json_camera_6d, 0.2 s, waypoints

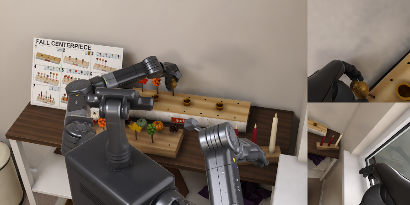R 218 177 1321, 6 77 64, 72 -47 51, 96, tips 15 -12 123, 21 106 124, 4 106 125, -13 107 122, -28 104 102. L 79 -82 2179, 14 64 75, -44 72 -54, 38, tips 14 -19 125, 24 -71 126, 7 -72 125, -10 -43 56, -22 -42 51. Base. Camera 1446, -6 -77 -63
{"right": {"position": [0.218, 0.177, 1.321], "rotation": [-0.694, -0.427, 0.580, 0.718, -0.473, 0.510], "gripper": 0.096, "thumb": [0.015, -0.012, 0.123], "index": [0.021, 0.106, 0.124], "middle": [0.004, 0.106, 0.125], "ring": [-0.013, 0.107, 0.122], "little": [-0.028, 0.104, 0.102]}, "left": {"position": [0.079, -0.082, 2.179], "rotation": [0.889, 0.251, -0.384, -0.436, 0.722, -0.537], "gripper": 0.038, "thumb": [0.014, -0.019, 0.125], "index": [0.024, -0.071, 0.126], "middle": [0.007, -0.072, 0.125], "ring": [-0.010, -0.043, 0.056], "little": [-0.022, -0.042, 0.051]}, "base": [0.000, 0.000, 0.000]}

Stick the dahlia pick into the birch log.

{"right": {"position": [0.218, 0.177, 1.321], "rotation": [-0.694, -0.427, 0.580, 0.718, -0.473, 0.510], "gripper": 0.096, "thumb": [0.015, -0.012, 0.123], "index": [0.021, 0.106, 0.124], "middle": [0.004, 0.106, 0.125], "ring": [-0.013, 0.107, 0.122], "little": [-0.028, 0.104, 0.102]}, "left": {"position": [0.079, -0.082, 2.178], "rotation": [0.888, 0.251, -0.384, -0.436, 0.723, -0.536], "gripper": 0.062, "thumb": [0.014, -0.006, 0.125], "index": [0.024, -0.086, 0.126], "middle": [0.007, -0.086, 0.125], "ring": [-0.010, -0.041, 0.061], "little": [-0.022, -0.040, 0.055]}, "base": [0.000, 0.000, 0.000]}
